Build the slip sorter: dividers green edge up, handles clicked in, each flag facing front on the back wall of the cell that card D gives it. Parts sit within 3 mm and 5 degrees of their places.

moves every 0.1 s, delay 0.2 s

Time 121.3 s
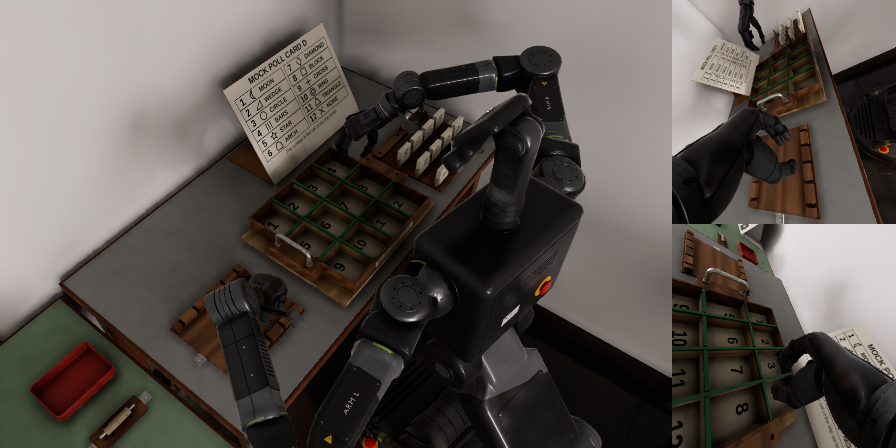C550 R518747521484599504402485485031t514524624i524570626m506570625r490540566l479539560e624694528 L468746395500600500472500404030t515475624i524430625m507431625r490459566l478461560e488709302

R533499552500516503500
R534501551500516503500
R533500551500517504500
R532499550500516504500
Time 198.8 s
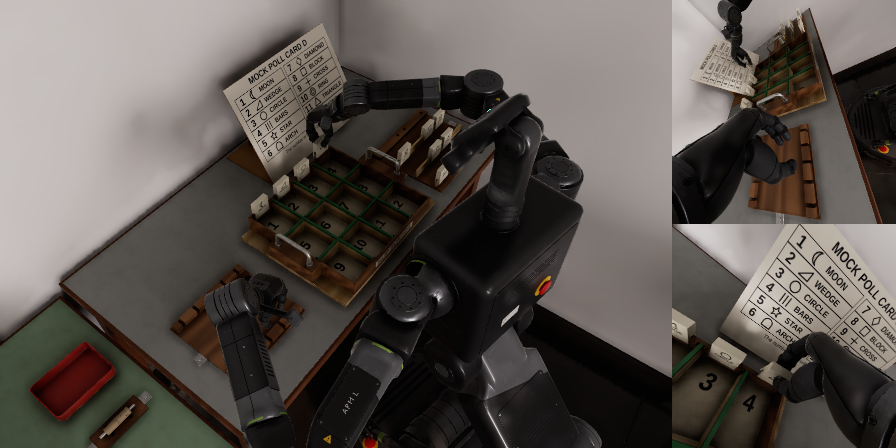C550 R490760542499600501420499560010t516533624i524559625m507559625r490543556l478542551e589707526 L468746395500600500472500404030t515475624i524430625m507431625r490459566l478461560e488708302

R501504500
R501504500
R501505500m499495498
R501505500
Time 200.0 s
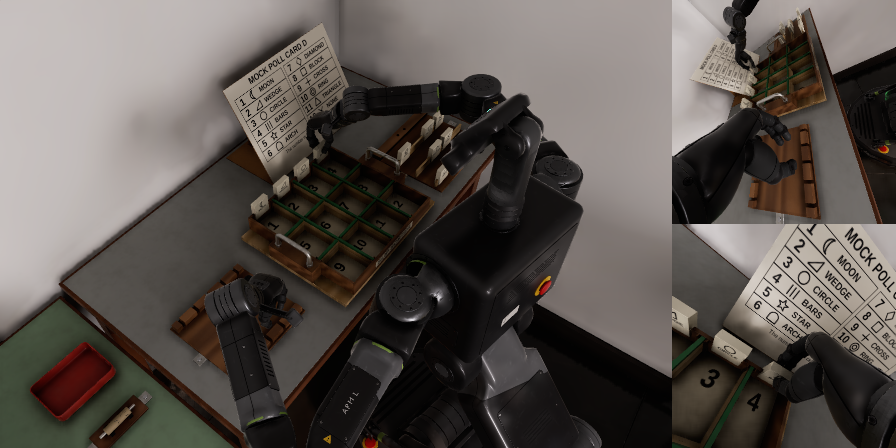C550 R490766542499600500420499560010t516534624i524559625m506559625r490543556l478542551e589711525 L468746395500600500472500404030t515475624i524430625m507431625r490459566l478461560e488708302

hold
Rt502509498i499495499m500496499
Rt501503499i500498499m500499499
Rt500499500i500501500m500501500
Rt500499500
Rt500498500i500502500m500502500
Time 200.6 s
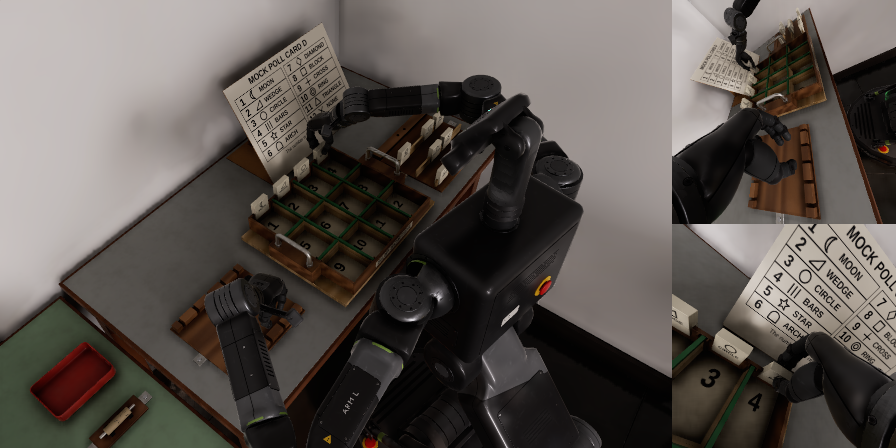C550 R490767542499600500420499560013t516532624i524560626m506560625r490543556l478542551e589711525 L468746395500600500472500404030t515475624i524430625m507431625r490459566l478461560e488708302

Rt500498500i500503500m500503500
Rt500496500i500504500m500504500
Rt500498500i500504500r500499502l500499502
Rm500502500r500497504
Rr500498506l501498505
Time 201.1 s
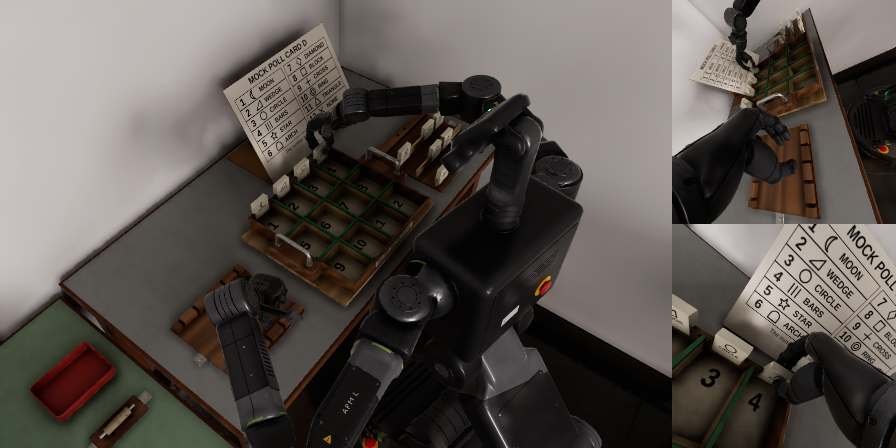C550 R490767542499600500420499560019t516529624i524563626m506564625r490543556l478542551e589711525 L468746395500600500472500404030t515475624i524430625m507431625r490459566l478461560e488708302

R501497500t500498500i499502500m500502500r500499503l500499503
R501488500t500497500i499503500m500503500r500500502l501498504
R503475501i500502500r500500502l501498503
R511461506i500502500m500502500l501499503e510479504
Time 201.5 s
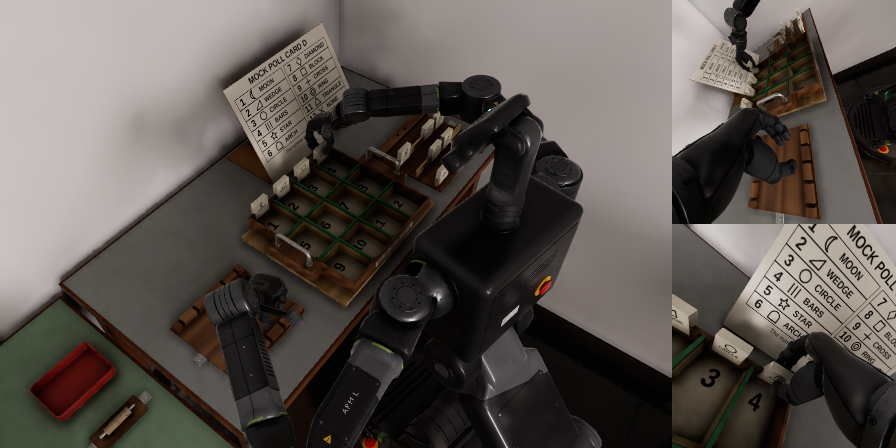C550 R490766542499600500420499560023t515528624i524566626m506566625r490540562l478540555e589710525 L468746395500600500472500404030t515475624i524430625m507431625r490459566l478461560e488708302

R522456511r500500502
R536462518r500500502
R547475522r500500502l500500501
R554488526r500500502
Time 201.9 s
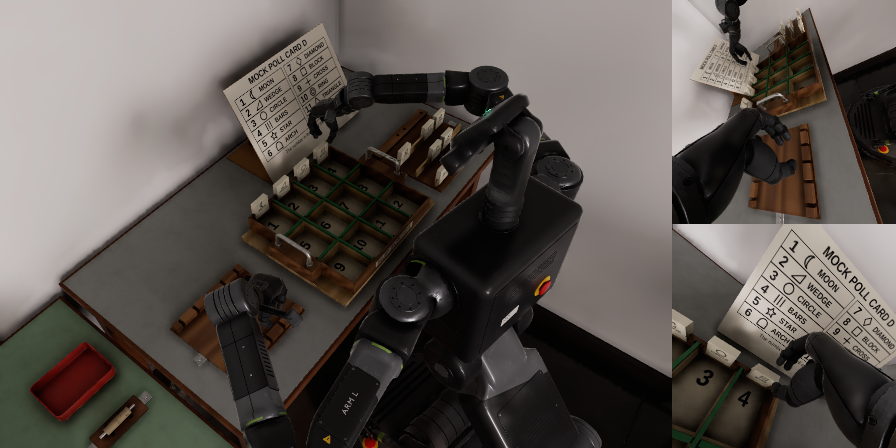C550 R495752545499600500420499560027t515526624i524568626m506568625r490540564l479539559e597703528 L468746395500600500472500404030t515475624i524430625m507431625r490459566l478461560e488709302

R555495528e549498502
R555499528e548499499
R554500527500500499500e545501497
R555501527e543502495
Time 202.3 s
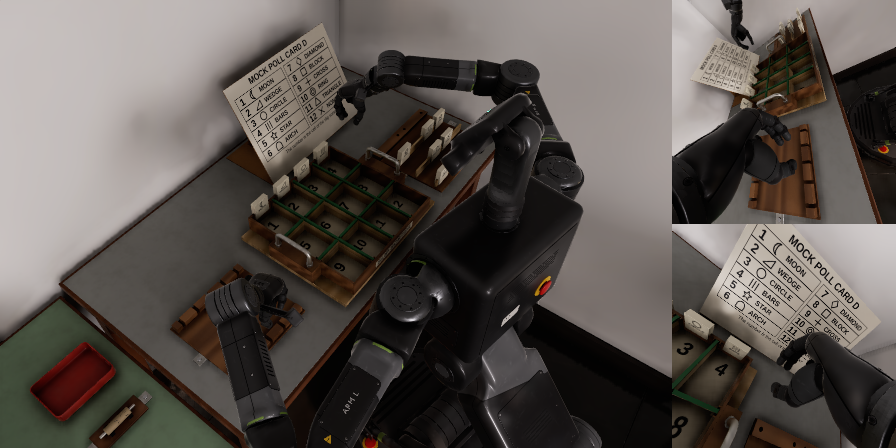C550 R518747556499600500420499560027t515526624i524568626m506568625r490540566l479539559e616702529 L468746395500600500472500404030t515475624i524430625m507431625r490459566l478461560e488708302

R555500528
R555498528
R556500527
R555500527500501500500
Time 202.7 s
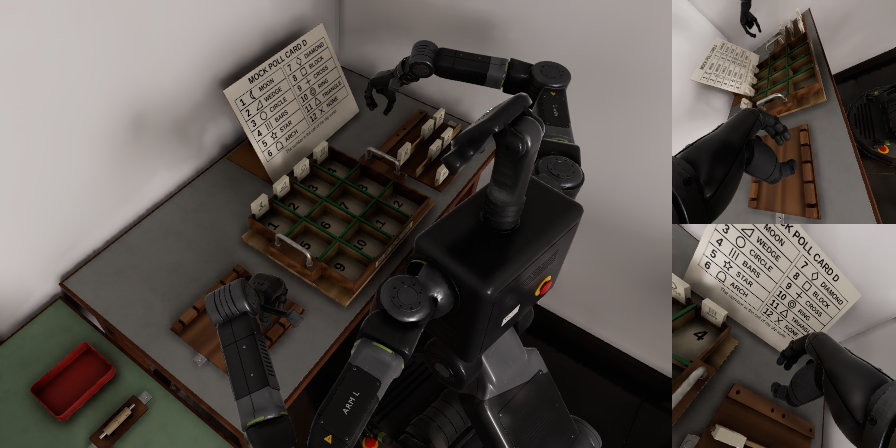C550 R537747566499600501420499560028t515526624i524568626m506568625r490540566l479539559e634703526 L468746395500600500472500404030t515475624i524430625m507431625r490459566l478461560e488708302

R554500527
R554502528
R553505527
R549513525e520500490
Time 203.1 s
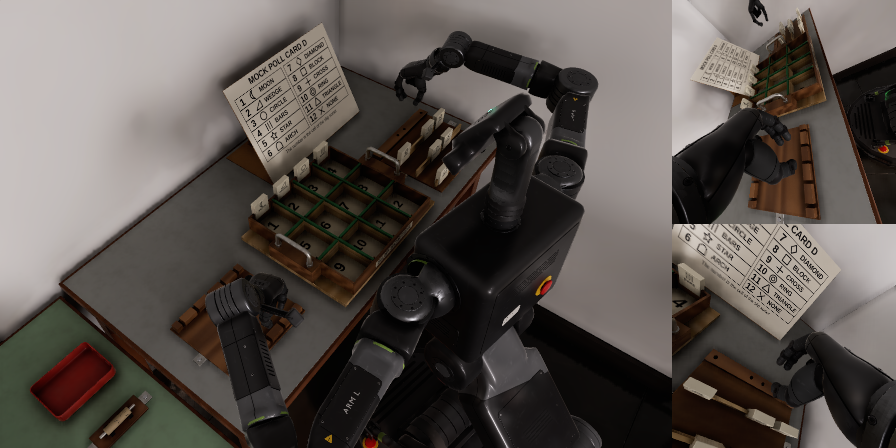C550 R559747577499600501420499560028t515526624i524568626m506568625r490540566l479539559e647705522 L468746395500600500472500404030t515475624i524430625m507431625r490459566l478461560e488708302

R542521521
R530530515
R518535510
R509532505
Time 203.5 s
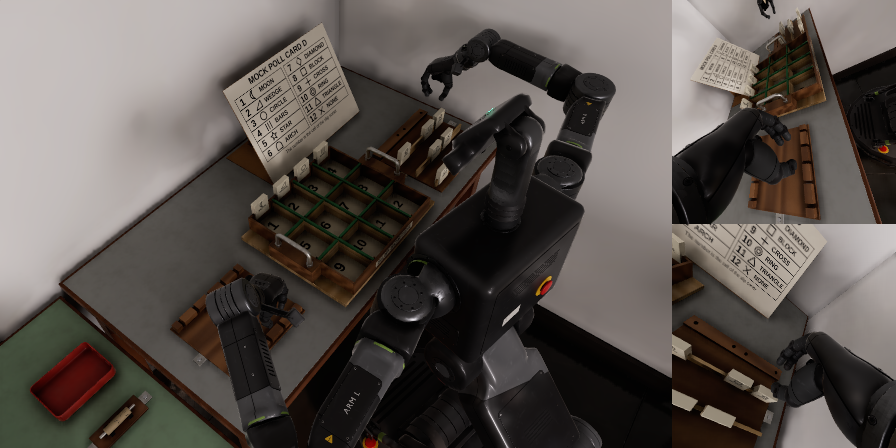C550 R578755587499600501420499560028t515526624i524568626m506568625r490540566l479539559e653706518 L469746395500600500472500404030t515475624i524430625m507431625r490459566l478461560e488708302

R503523502
R500511500
R499504500
hold
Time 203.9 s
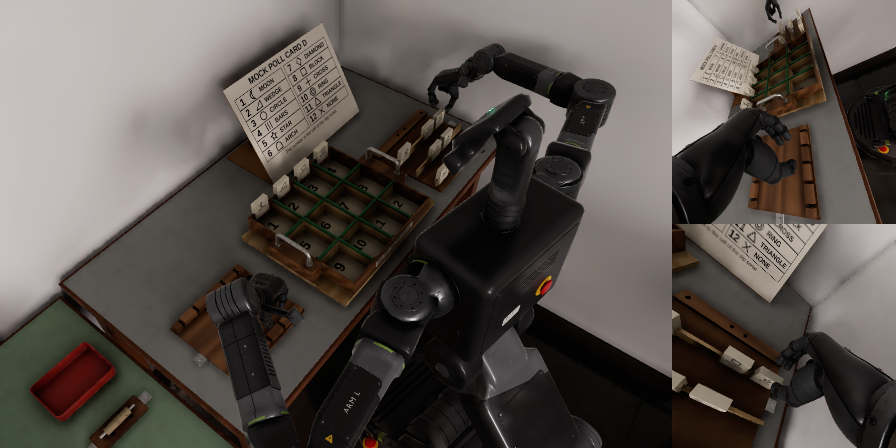C550 R581765588499600500420499560028t515526624i524568626m506568625r490540566l479539559e653708518 L468746395500600500472500404030t515475624i524430625m507431625r490459566l478461560e488708302

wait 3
R498499499
hold
R498499500
hold
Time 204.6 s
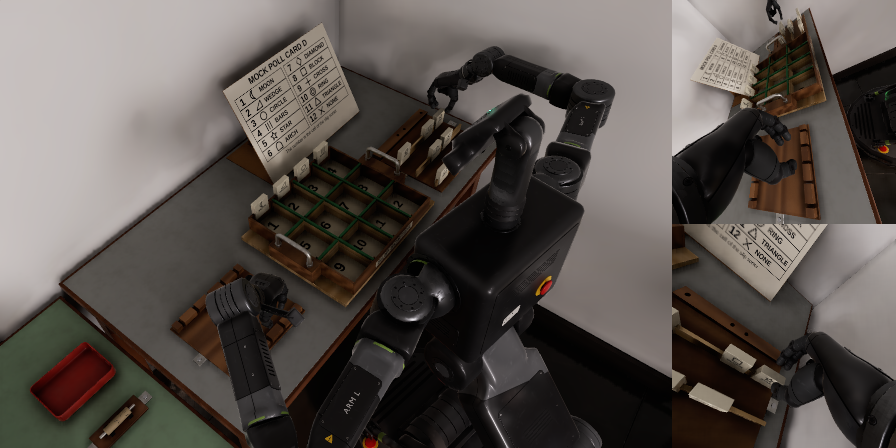C550 R581765588499600501420499560028t515526624i524568626m506568625r490540566l479539559e653708518 L468746395500600500472500404030t515475624i524430625m507431625r490459566l478461560e488708302

hold
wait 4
R499509500499500499500t500502500i500499500m500499500
R498518500499501499500t500506499i500496499m500497499r500500499l500501499
R498522500t500501500i500499500m500499500r499500500l500501500
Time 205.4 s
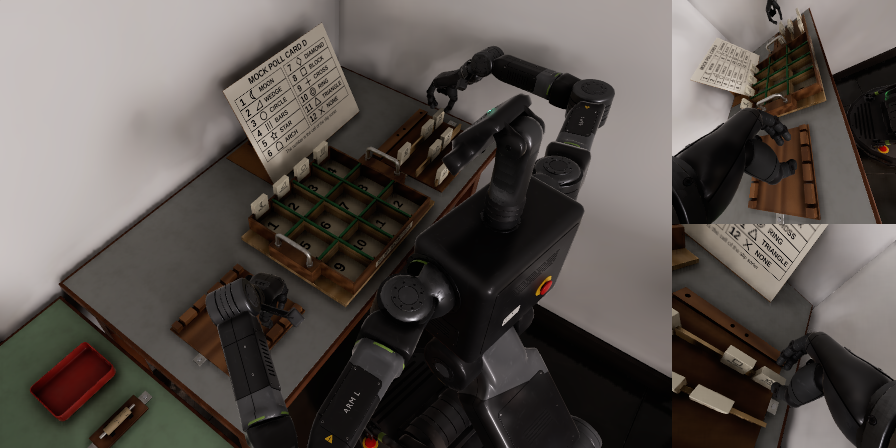C550 R580765588499600501420499560027t515526624i524568626m506568625r490540566l479539559e653709518 L468746395500600500472500404030t515475624i524430625m507431625r490459566l478461560e488708302

R499518500t500505499i500497499m500498499r500500499l500500499
R500510500t500499500i500499500m500499500r500500501l501500501
Rt500502500r501500500l501500500
Rt500505499i500498500m500498500r500500498l500500499
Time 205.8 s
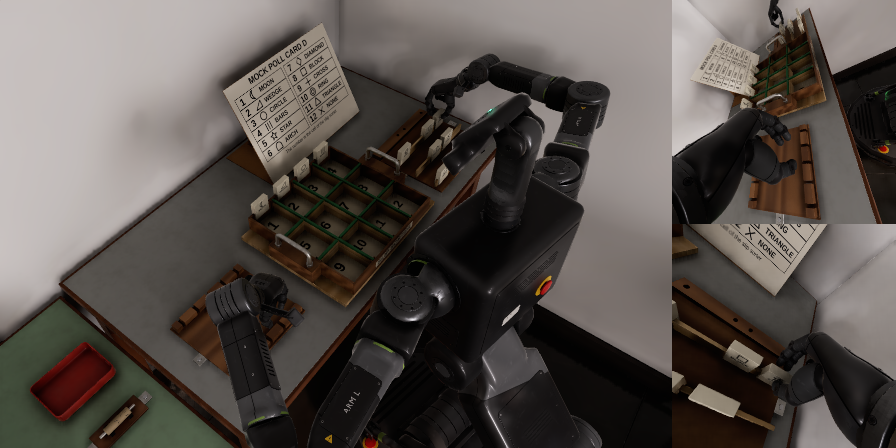C550 R580774588500600500421500561020t516530624i524565625m506566625r490540566l478539559e651710519 L468746395500600500472500404030t515475624i524430625m507431625r490459566l478461560e488708302

Rt500500501i500499501m500499501r499500500l500500501
Rt499502501i500496501m500496501r500500501l500500501
Rt499502501i500496500m500496500
Rt500505500i500493500m500494500
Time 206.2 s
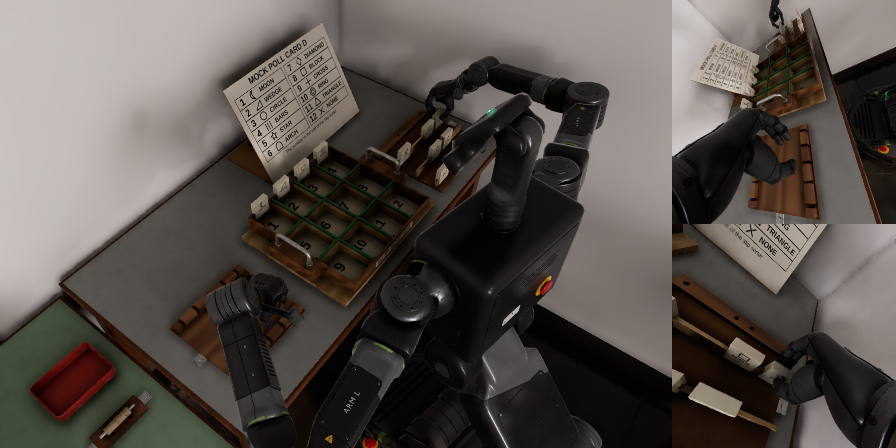C550 R580774588500600500421500561017t515532624i524564626m506564625r490540565l479539559e652710519 L468746395500600500472500404030t515475624i524430625m507431625r490459566l478461560e488708302

Rt500506500i500494500m500494500
Rt500503499i500499499m500499499
Rt501508497i499498498m500499498r500500499l500500499
Rt501512496i499496498m500497498r500500497l500500497
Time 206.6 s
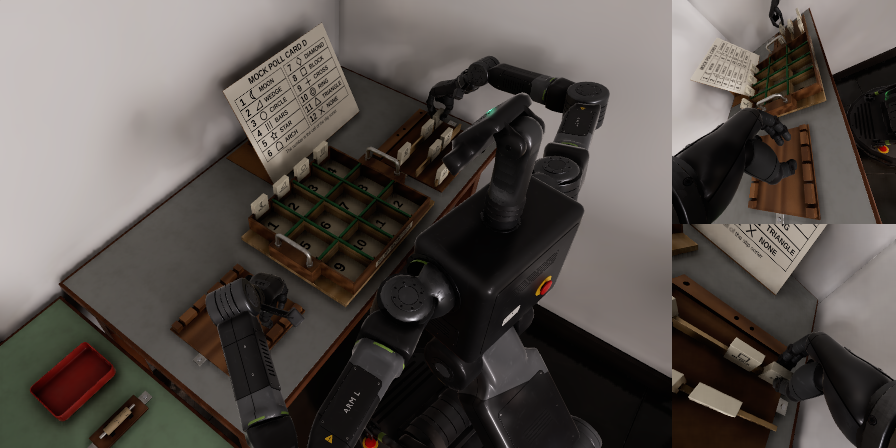C550 R580773588500600500421500561012t515533625i524559626m506560626r490540566l479539560e652710519 L468746395500600500472500404030t515475624i524430625m507431625r490459566l478461560e488708302

Rt501513496i499494498m499495498l501500497
Rr500500497
Ri499493498m499494498r500500497l501501497
hold
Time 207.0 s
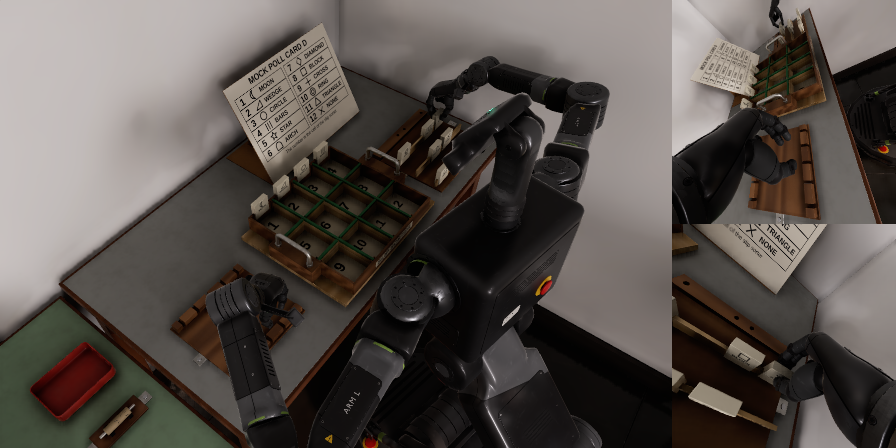C550 R580774588500600500421500561010t515535624i524560625m506561625r490540563l479539557e652710519 L468746395500600500472500404030t515475624i524430625m507431625r490459566l478461560e488708302

Rr500500497
Rr500500497l500500498
R499493500
R499481500r499501497l500500498
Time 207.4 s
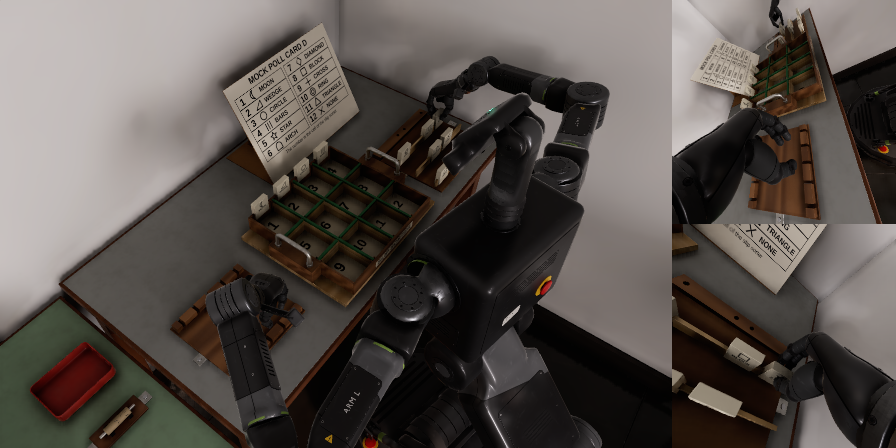C550 R580774588500600500421500561010t515535624i524560626m506560625r491540559l479540554e652710519 L468746395500600500472500404030t515475624i524430625m507431625r490459566l478461560e488708302

R498465498
R496452495
R489446489r500501499l500501499
R480450480e501485500
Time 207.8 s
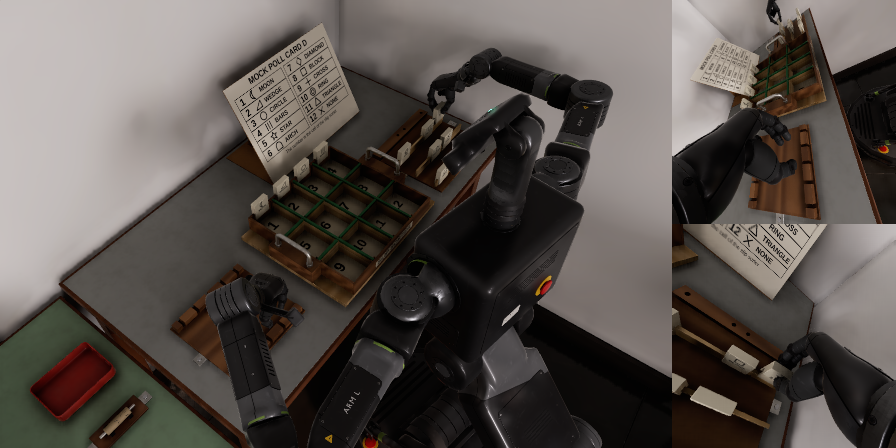C550 R579762587500600500421500561010t515535624i524560626m506560625r490541557l479540552e653708518 L468746395500600500472500404030t515475624i524430625m507431625r490459566l478461560e488708302

R471461471
R464475463r500501499l500501499
R460488459
R458495456
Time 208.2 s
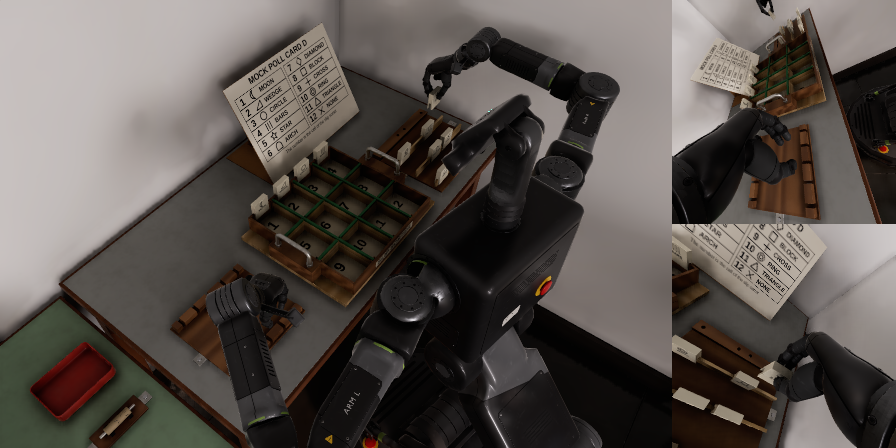C550 R570746577500600500421500561010t515535624i524560626m506560625r490542557l478541551e653703518 L468746395500600500472500404030t515475624i524430625m507431625r490459566l478461560e488709302

R458499456
R458500457
R457500456
R458500457500499501500e473497511
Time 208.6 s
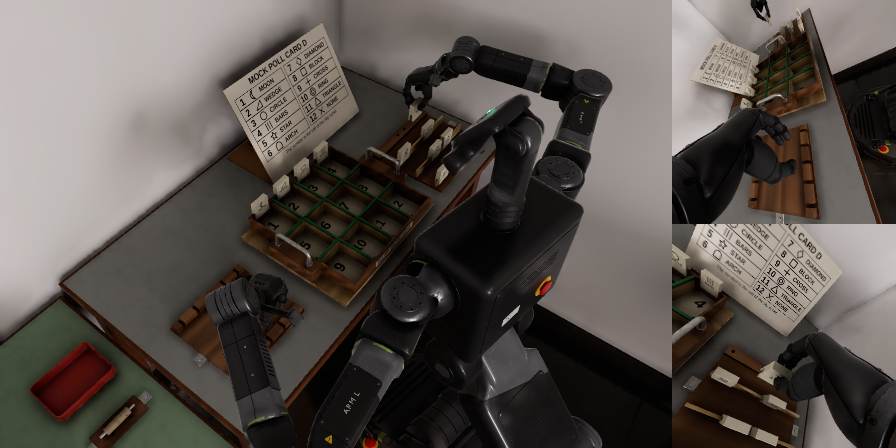C550 R553745559500600500421500561010t515535624i524560626m506560625r490542556l478542551e647703521 L468746395500600500472500404030t515475624i524430625m507431625r490459566l478461560e488709302

R458500456e470495511
R458499457e466494511
R458499456
R458499457
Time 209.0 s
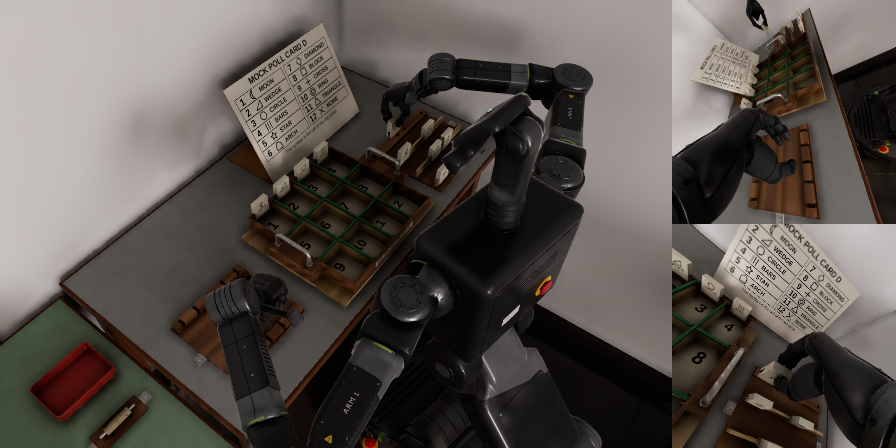C550 R534745539500600500420499560010t515535624i524560626m506560625r490542556l478542551e635702526 L468746395500600500472500404030t515475624i524430625m507431625r490459566l478461560e488708302

R458500456
R458500456e451496506
R458499456e446494502
R459499457e447494499
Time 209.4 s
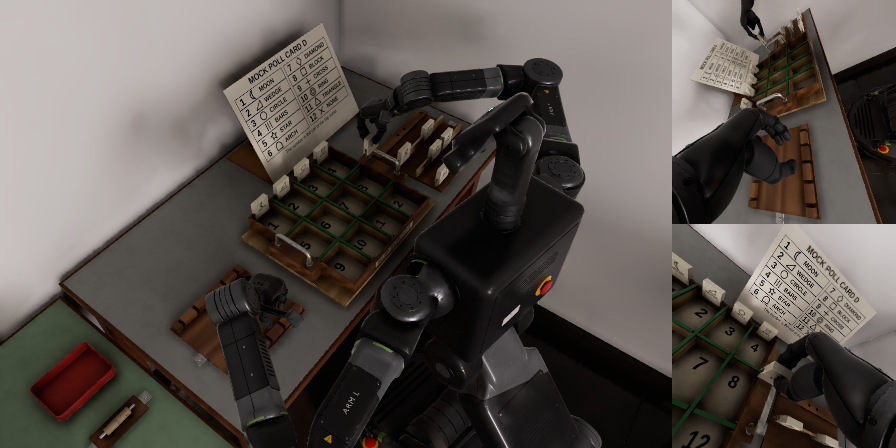C550 R520745524500600500420500560010t515535624i524560626m506560625r490542556l478542551e617701529 L468746395500600500472500404030t515475624i524430625m507431625r490459566l478461560e488708302

R459498457500500501500
R459500456
R459499456
R459499457e445495483
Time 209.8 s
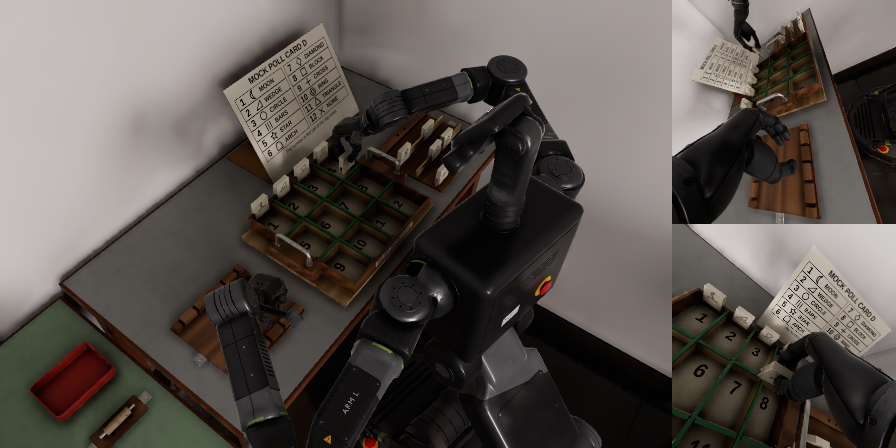C550 R501745504499600500420499560010t515535624i524560626m506560625r490542556l478542551e595699527 L468746395500600500472500404030t515475624i524430625m507431625r490459566l478461560e488708302

R460500457
R459500457501500501500
R461505459
R463511461e455504471
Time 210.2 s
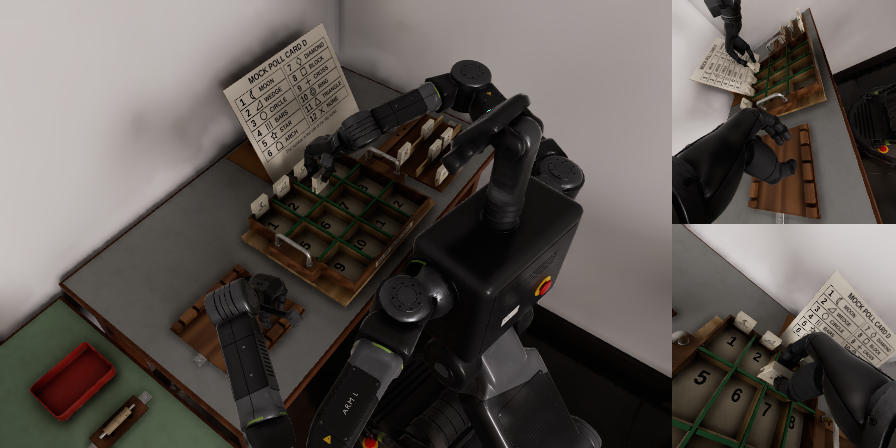C550 R487745488499600500420499561010t515535624i524560626m506560625r490542556l478542551e573698519 L468746395500600500472500404030t515475624i524430625m507431625r490459566l478461560e488708302

R470520467
R479527477
R488530487
R495525495
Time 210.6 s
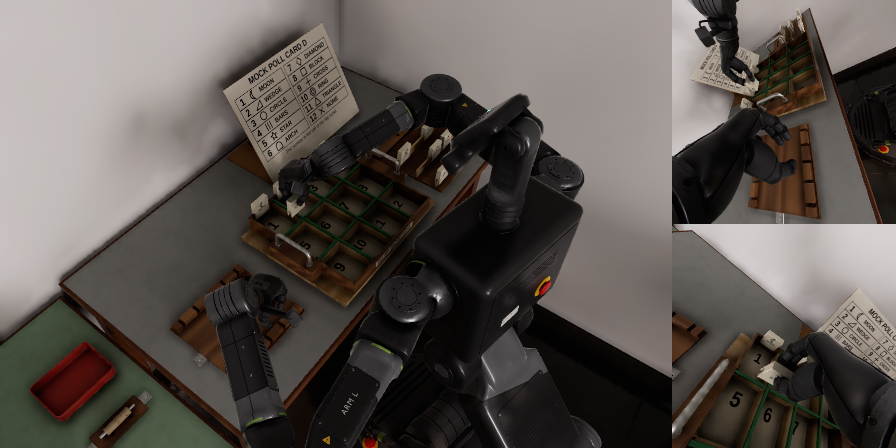C550 R474752475499600501420499561010t515535624i524560626m506560625r490542556l478542551e558702509 L468746395500600500472500404030t515475624i524430625m507431625r490459566l478461560e488708302

R499516499
R501507500
hold
hold
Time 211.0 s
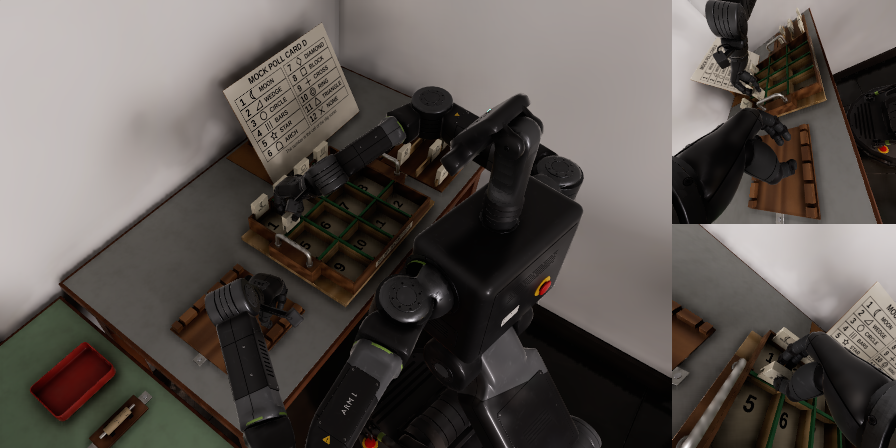C550 R473760473498600501420498561010t515535624i524560626m506560625r490542556l478542551e556707507 L468746395500600500472500404030t515475624i524430625m507431625r490459566l478461560e488708302

hold
Rt501511497m500494497r500501500
R502499501
R503499501
hold
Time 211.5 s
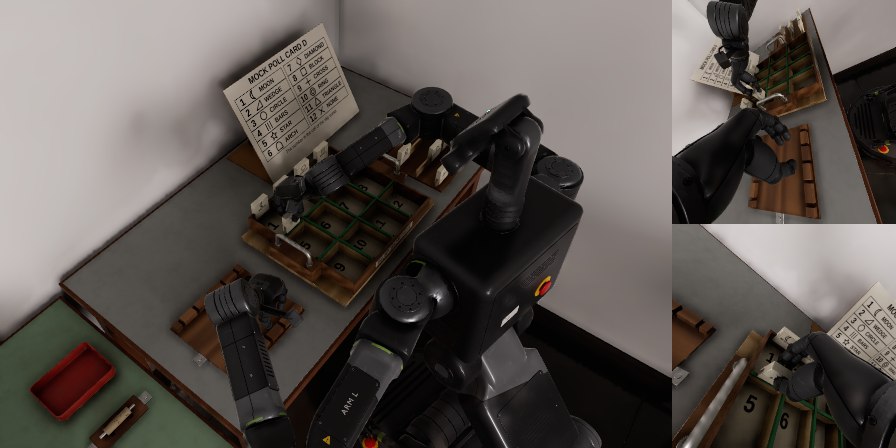C550 R473760473498600501420498560010t515534625i524559625m506560625r490543556l478542551e557707507 L468746395500600500472500404030t515475624i524430625m507431625r490459566l478461560e488708302

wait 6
R501499500500499500500
R501501499
R502503499
R501504500
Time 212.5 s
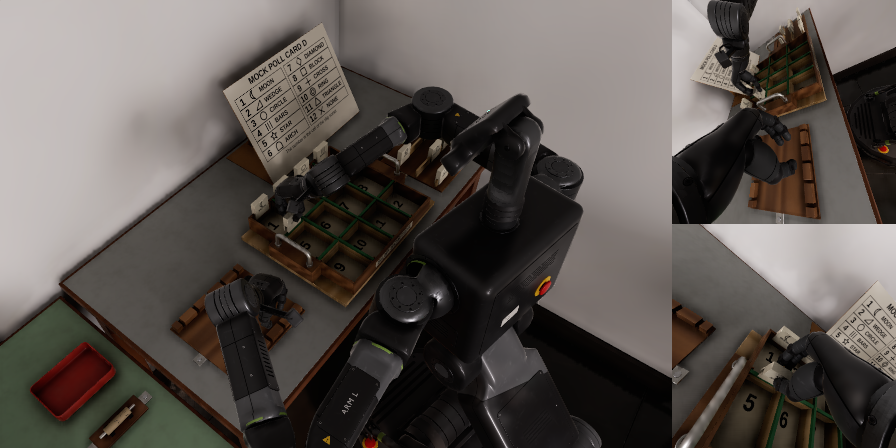C550 R473760473499600501420498560010t515534625i524559625m506560625r490543556l478542551e557707507 L468746395500600500472500404030t515475624i524430625m507431625r490459566l478461560e488708302

R501504501
R501505501
R501505500
R501505500
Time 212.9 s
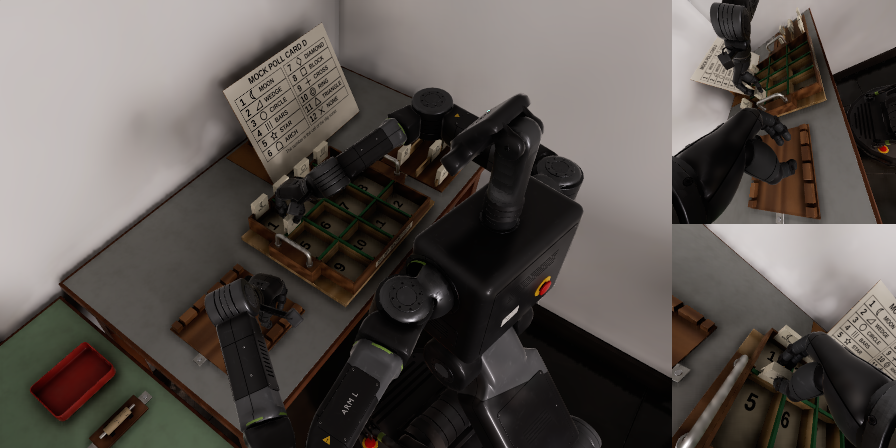C550 R473762473499600501420498560010t515534625i524559625m506560625r490543556l478542551e557708507 L468746395500600500472500404030t515475624i524430625m507431625r490459566l478461560e488708302

R500504501
R501505501
R501504500
R501505500e497499498
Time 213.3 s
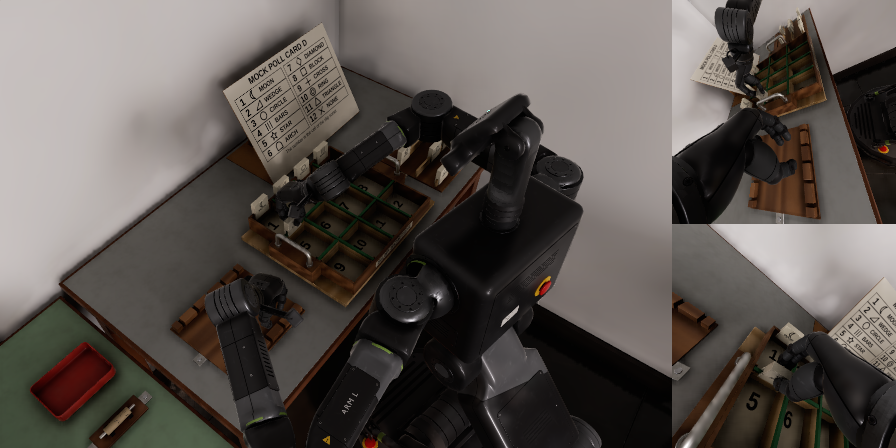C550 R473764473499600501420498560010t515534625i524559625m506560625r490543556l478542551e557709507 L468746395500600500472500404030t515475624i524430625m507431625r490459566l478461560e488708302

R500504500
R501503501
R501501501
hold
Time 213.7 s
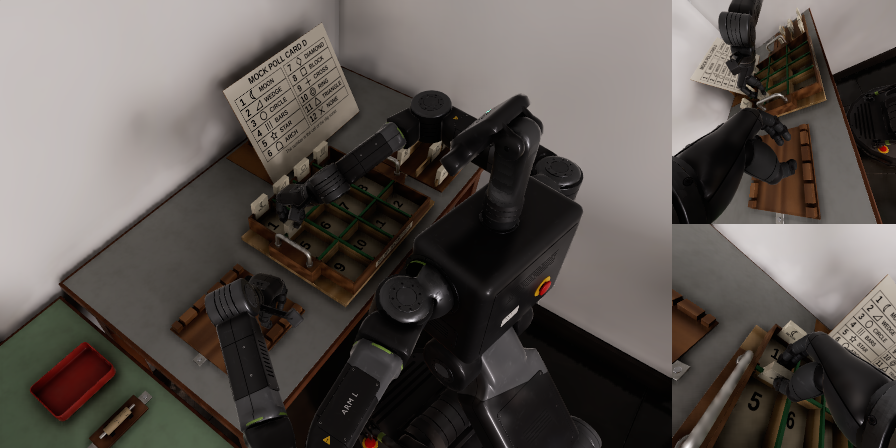C550 R473766473499600501420498560010t515534625i524559625m506560625r490543556l478542551e557709507 L468746395500600500472500404030t515475624i524430625m507431625r490459566l478461560e488708302

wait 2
Rt501506498i499497499m500498499
Rt499500500i500499500m500499500
Rt500499500i500501500m500501500
Rt500499500i500502500m500502500
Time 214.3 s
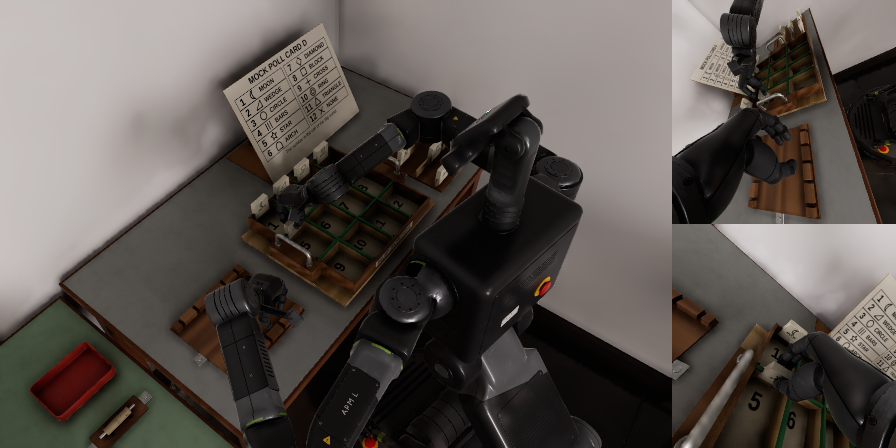C550 R473767473499600501420498560012t514533625i524560626m506560625r490543556l478542551e557709507 L468746395500600500472500404030t515475624i524430625m507431625r490459566l478461560e488708302

R501499500t500498500i500503500m500503500
Rt500498500i500503500m500503500
Rt500496500i500504500m500503500r500498503l500499503
Rr500497504
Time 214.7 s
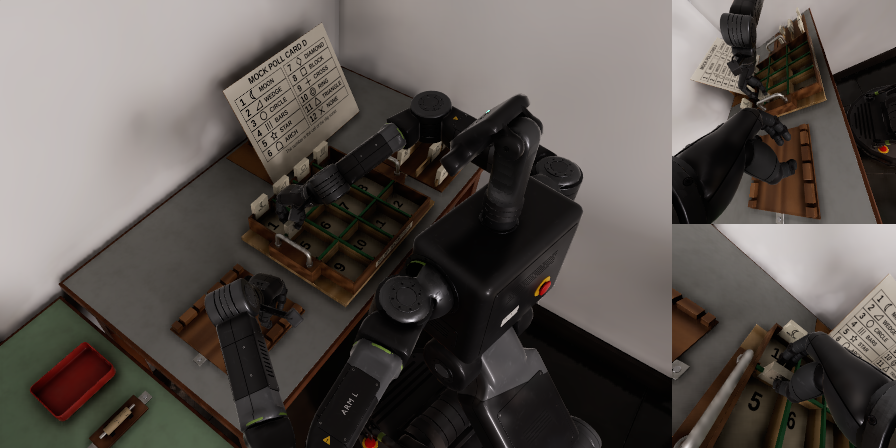C550 R473767473499600501420498560017t514531625i524563626m506563625r490543556l478542551e557709507 L468746395500600500472500404030t515475624i524430625m507431625r490459566l478461560e488708302

Rr500498506l501498506
Rt501500500l500499503
R501494500t501497500i500503500m500503500l500500503
R501483500r500500502l500500502
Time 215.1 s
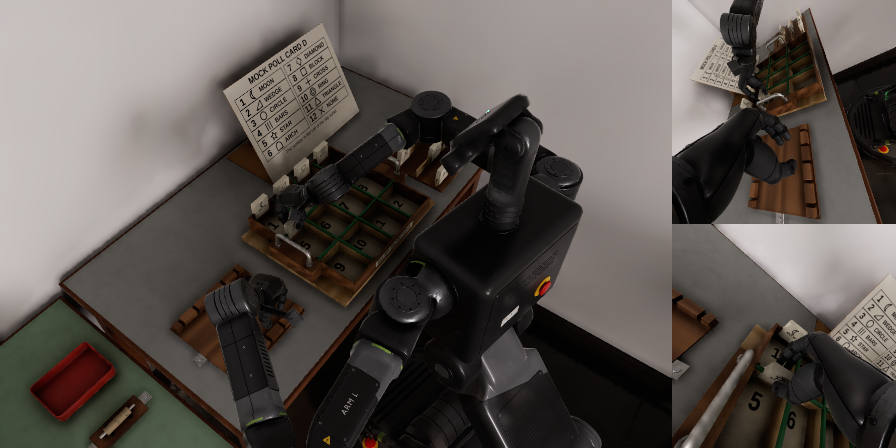C550 R473767473499600501420498560022t514528625i524565626m506565625r490540562l478540556e557709507 L468746395500600500472500404030t515475624i524430625m507431625r490459566l478461560e488708302

R506470504m500503500r500500502
R515461509r500500502
R527461516r500500502l500500501
R538471522500500499500e532481523
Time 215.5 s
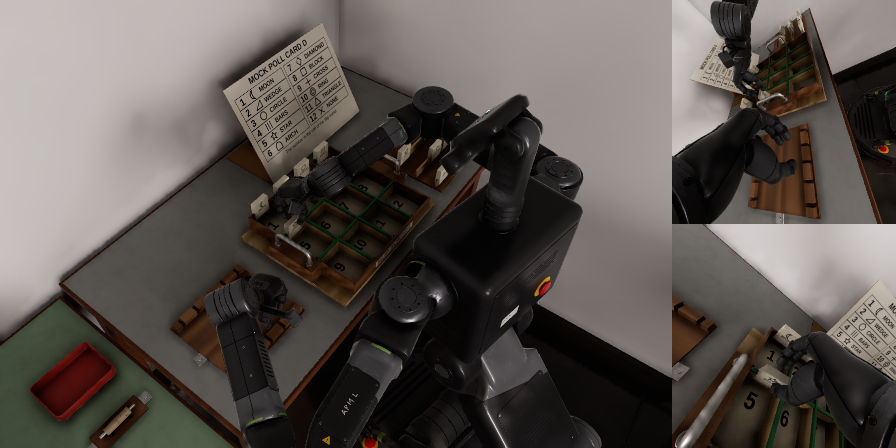C550 R475757474498600501420498560028t515525625i524568626m506568625r490540564l478540558e559705509 L468746395500600500472500404030t515475624i524430625m507431625r490459566l478461560e488708302

R546483527e542486527
R550492529l501499501
R551498530
R551500529
